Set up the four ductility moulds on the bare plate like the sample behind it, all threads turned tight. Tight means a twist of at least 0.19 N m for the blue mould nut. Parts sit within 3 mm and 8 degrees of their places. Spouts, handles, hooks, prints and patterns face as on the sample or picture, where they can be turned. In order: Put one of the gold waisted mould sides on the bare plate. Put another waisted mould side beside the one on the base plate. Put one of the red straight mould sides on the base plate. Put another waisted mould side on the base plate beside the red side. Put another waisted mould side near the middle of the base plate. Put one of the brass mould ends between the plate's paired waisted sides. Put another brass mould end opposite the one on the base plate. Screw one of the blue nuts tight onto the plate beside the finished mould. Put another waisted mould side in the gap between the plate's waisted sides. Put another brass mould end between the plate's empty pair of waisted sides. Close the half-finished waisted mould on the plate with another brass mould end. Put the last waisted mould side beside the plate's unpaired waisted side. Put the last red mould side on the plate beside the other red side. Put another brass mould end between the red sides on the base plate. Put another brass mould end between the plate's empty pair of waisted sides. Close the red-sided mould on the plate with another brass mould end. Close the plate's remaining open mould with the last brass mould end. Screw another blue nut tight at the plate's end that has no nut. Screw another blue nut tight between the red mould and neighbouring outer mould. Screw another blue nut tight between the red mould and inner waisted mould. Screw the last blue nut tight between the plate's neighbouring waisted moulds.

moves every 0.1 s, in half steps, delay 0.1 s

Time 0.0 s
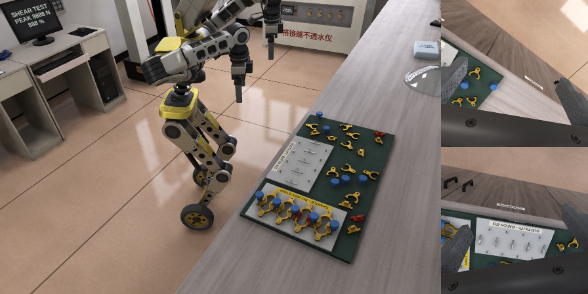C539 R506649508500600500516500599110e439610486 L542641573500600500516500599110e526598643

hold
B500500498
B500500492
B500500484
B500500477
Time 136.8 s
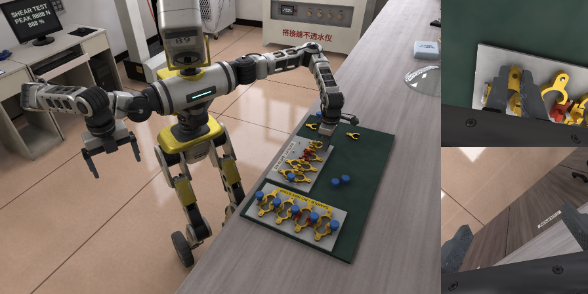C539 R413649417500600500588500548110e355609457 L587711495499600500445500416015e582643565

L501504498
L503508499
L503510499
L500512500
L500514500
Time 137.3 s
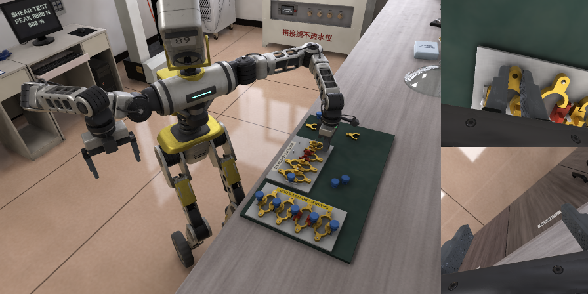C539 R413649417500600500588500548110e355609457 L588712494499600500445500416015e582643565

L500514500
L500508500
hold
hold
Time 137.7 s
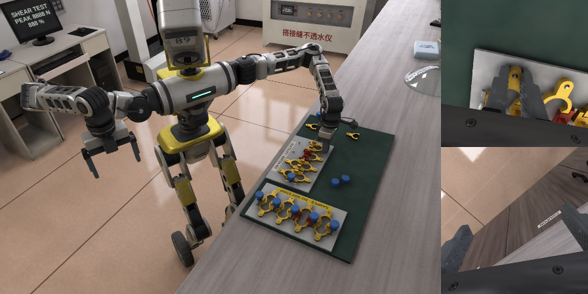C539 R413649417500600500588500548110e355609457 L587715494500600500445500416015e582643564

L500500500500500500512
hold
hold
L500486500
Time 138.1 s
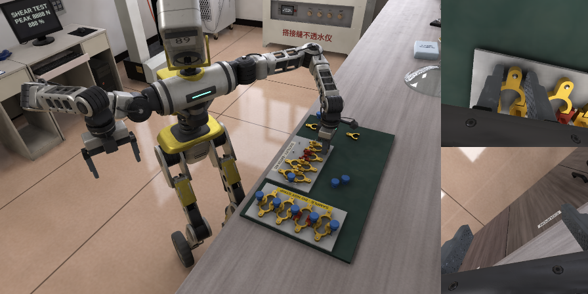C539 R413649417500600500588500548110e355609457 L588715494500600500445500416027e582643564

L502470501
L518474514
L539488530500502500500
L565494548
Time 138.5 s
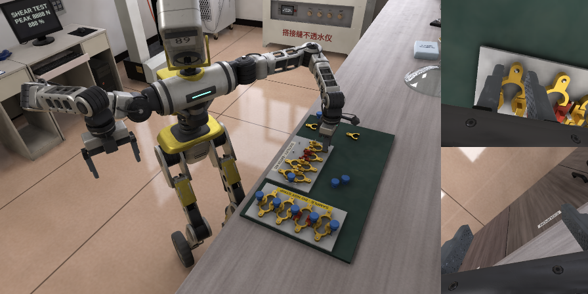C539 R413649417500600500588500548110e355609457 L589710496500600500445500416027e582643566

L585496566500502500500
L594498575
L594496575501502498500
L576496561
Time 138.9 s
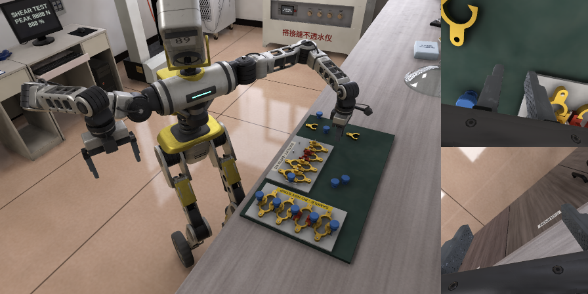C539 R413649417500600500588500548110e355609457 L606709509499600500444500417027e578643574

L553496544500502500500
L530496525
hold
hold
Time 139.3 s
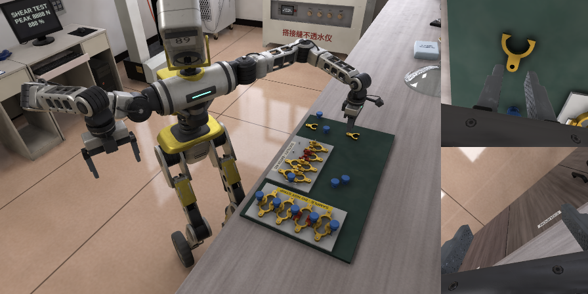C539 R413649417500600500588500548110e355609457 L619708519499600500443499418027e577643577

hold
L501524498
L503544499
L503540499
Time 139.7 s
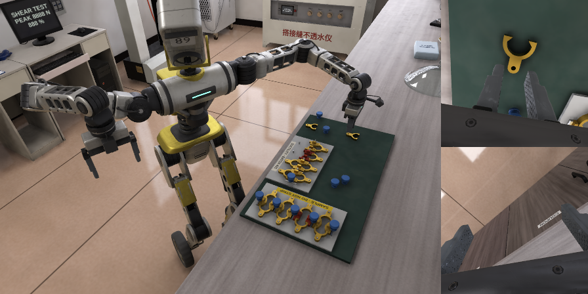C539 R413649417500600500588500548110e355609457 L619710519500600500443500418027e577643576

L500526500
L500512500
hold
hold
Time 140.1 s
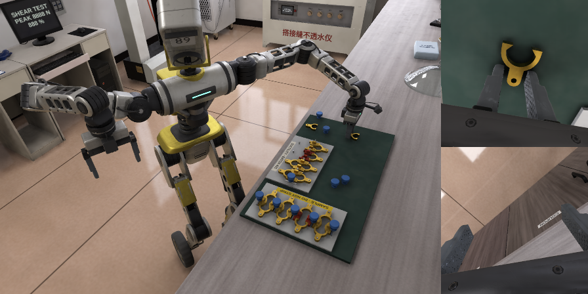C539 R413649417500600500588500548110e355609457 L619717519500600500443500418027e578643575

L500500500500500500473
hold
hold
hold
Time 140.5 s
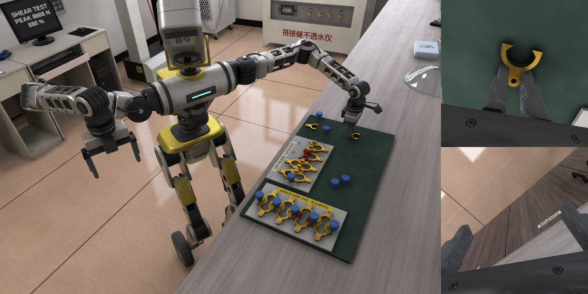C539 R413649417500600500588500548110e355609457 L619717519500600500443500418015e578643575

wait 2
L500496500
L500478500
L495462497
L476466490
L450478480
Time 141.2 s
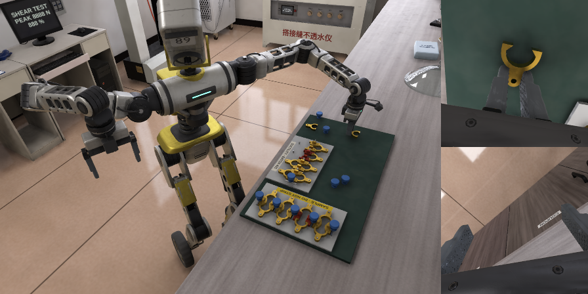C539 R413649417500600500588500548110e355609457 L619712519500600500443500418015e577643576

L418484470
L396486461500498500500e493504512
L387490458e498506504
L387494458
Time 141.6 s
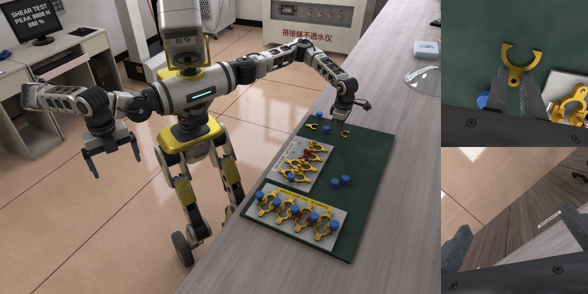C539 R413649417500600500588500548110e355609457 L602708513500600500443500417015e575643579

L385496457
L385498457499498502500
L386500455
L391502458e528498438
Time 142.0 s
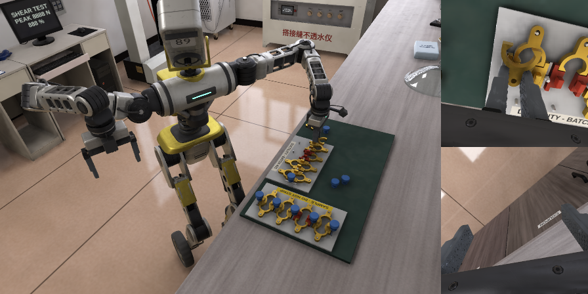C539 R413649417500600500588500548110e355609457 L577707503500600500444500417015e578643575

L415500468500498500500e524494442
L445502480e516496457
L472514489e510502473
L487520495
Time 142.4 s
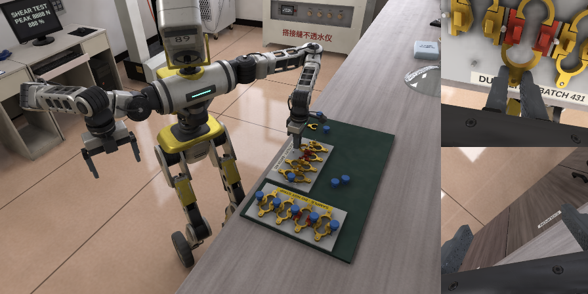C539 R413649417500600500588500548110e354609456 L558707496501600500445500416015e583643563

L496514498
hold
hold
hold
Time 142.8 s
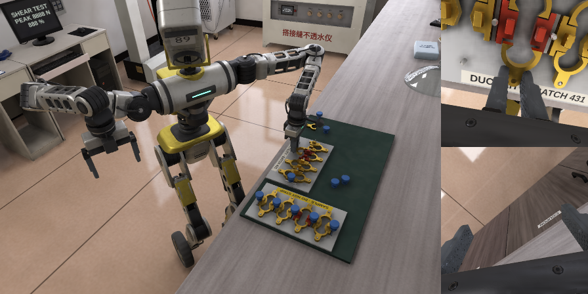C539 R413649417500600500588500548110e354609456 L556710495500600500445500416015e583643561

L500504500
L502508501
L502510501
L500512500
L500514500
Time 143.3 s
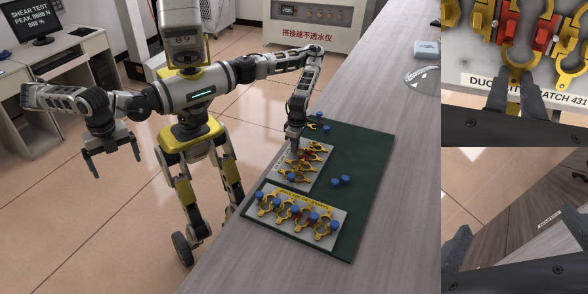C539 R413649417500600500588500548110e354609456 L557712496500600500445500416015e583643561

L500514500
hold
hold
hold
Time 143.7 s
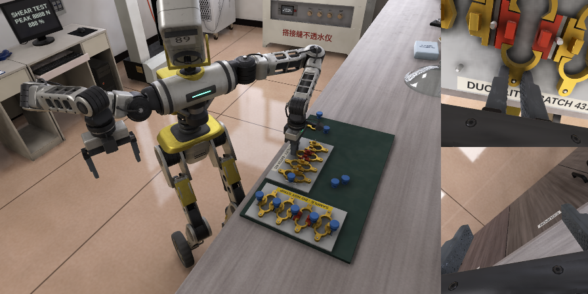C539 R413649417500600500588500548110e354609456 L557715496500600500445500416015e583644561

L500500500500500500512
hold
hold
hold
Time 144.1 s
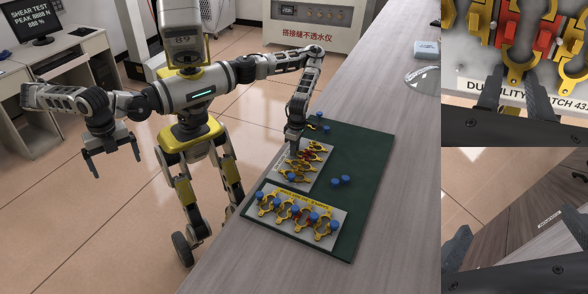C539 R413649417500600500588500548110e354609456 L557715496500600500445500416027e583644561

L500492500
L500476500
L508472511
L523482530500498500500
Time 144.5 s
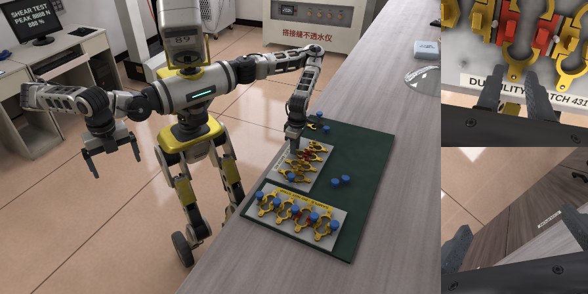C539 R413649417500600500588500548110e354609456 L557711496500600500445500416027e583644561

L539494555502496501500
L554498581502496501500e447500603
Re502502501 L558498599500494500500e427506620
L549496608500494500500
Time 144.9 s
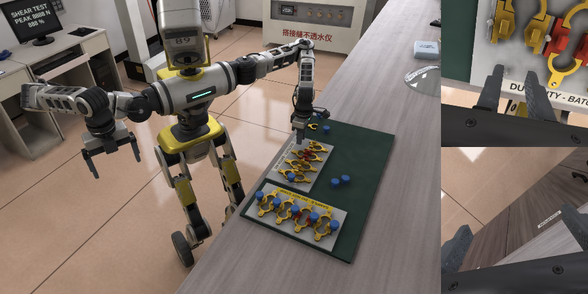C539 R413649417500600500588500548110e355609457 L567710510500600500448500415027e576643577

L545496608500494500500
L547498607
L544496591501496498500e424498557
L534496568e448502534
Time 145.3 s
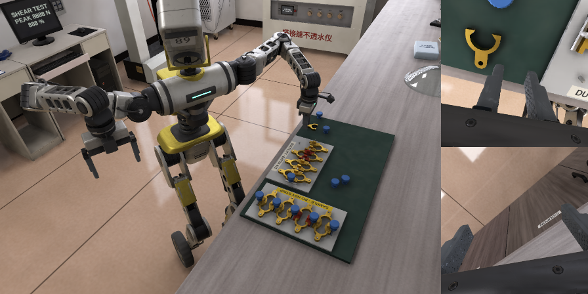C539 R413649417500600500588500548110e355609457 L577709534500600500451500413027e556642600

L521496538500498500500e470502518
L508498515
hold
hold
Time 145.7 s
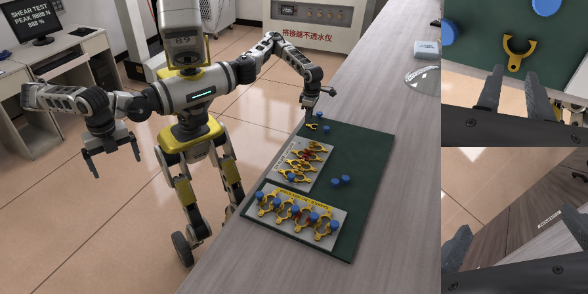C539 R413649417500600500588500548110e355609457 L581708541500600499452499412027e548642605

L501500498
L503512499
L503534499
L502542501
L500532500
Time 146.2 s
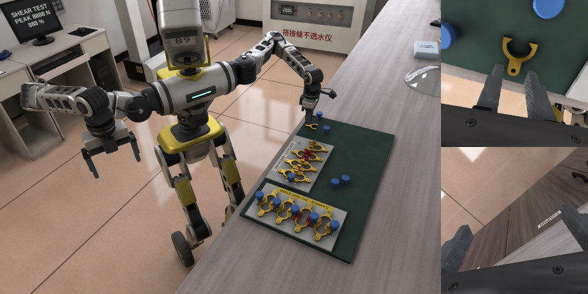C539 R413649417500600500588500548110e355609457 L581712541500600500452500412027e549642604

L500518500
L500508500
hold
hold
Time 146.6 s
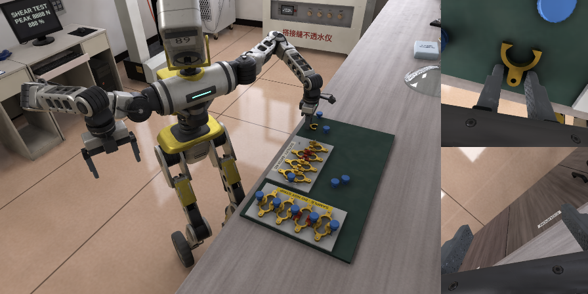C539 R413649417500600500588500548110e355609457 L581717541500600500452500412027e551642604

hold
L500500500500500500473
hold
hold
hold
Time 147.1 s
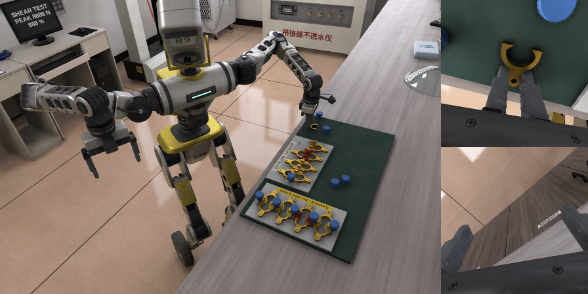C539 R413649417500600500588500548110e355609457 L581717541500600500452500412015e551642604

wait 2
L500488500
L500468500e493502505
L494462490e497508501
L485470469500502500500
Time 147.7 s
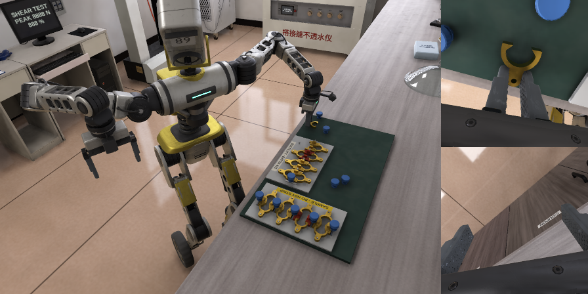C539 R413649417500600500588500548110e355609457 L581712541500600500452500412015e550642604

L472480442500504500500
L460484418502506501500
L455488406500508500500
L452494402500508500500
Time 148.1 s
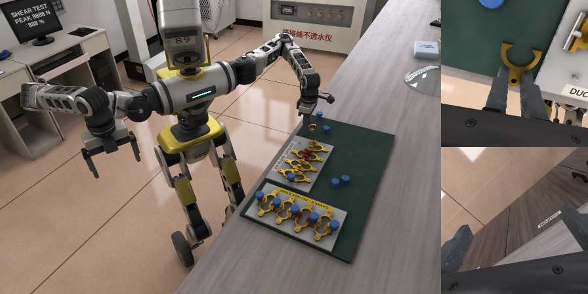C539 R413649417500600500588500548110e355609457 L574708526500600500449500414015e558643598

L458498417500506500500
L470500441500504500500
L482506466
L491518484497502501500
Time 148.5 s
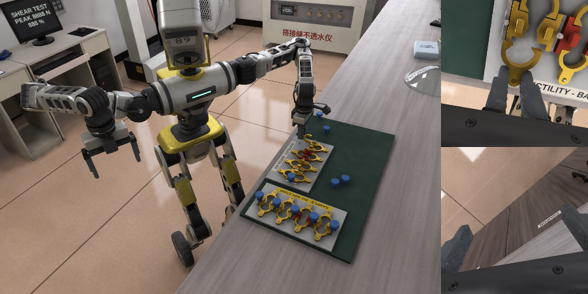C539 R413649417500600500588500548110e355609457 L566708510500600501446501416015e574642582

L497520494
hold
hold
hold
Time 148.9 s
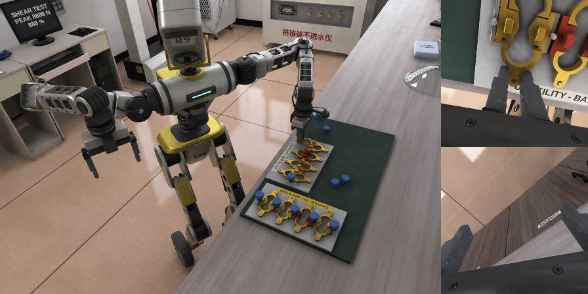C539 R413649417500600500588500548110e355609457 L565710509500600500445500417015e575643579

L502504501
L502508501
L502512501
L500514500
L499514502
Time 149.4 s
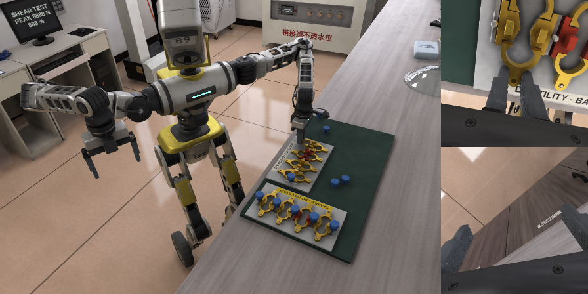C539 R413649417500600500588500548110e355609457 L565712509500600500445500417015e575643579

L500512500
L500506500
hold
hold
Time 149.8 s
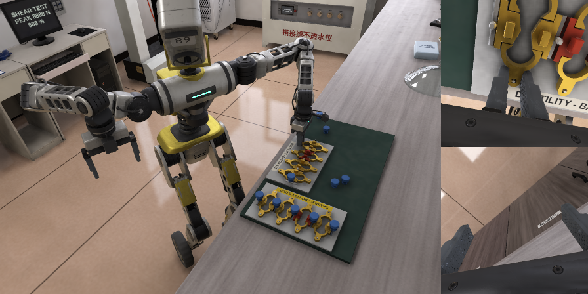C539 R413649417500600500588500548110e355609457 L565715509500600500445500417015e576643579

L500500500500500500512
hold
hold
hold
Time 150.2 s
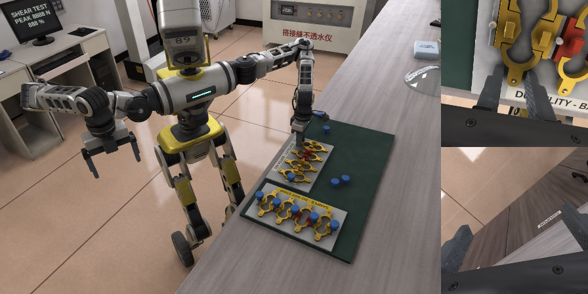C539 R413649417500600500588500548110e355609457 L565715509500600500445500416027e576643579

L500484500
L500456500
L500438500
L500434500
